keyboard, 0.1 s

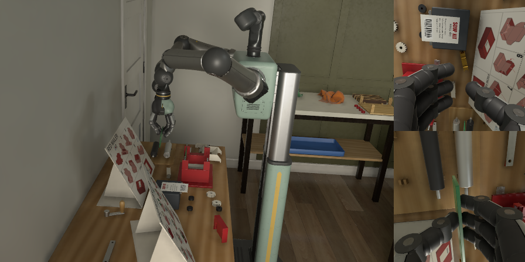R -140 737 1963, 8 100 0, 100 -8 -1, 0, tips 0 -7 144, 23 7 146, 0 8 146, -23 8 146. L -111 602 1579, 1 100 1, -100 1 3, 14, tips 0 17 145, 23 -15 146, 0 -15 146, -23 -15 146. Base. Camera 909, 2 35 94, 100 -6 0

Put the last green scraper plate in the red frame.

R> d15 r6 s16
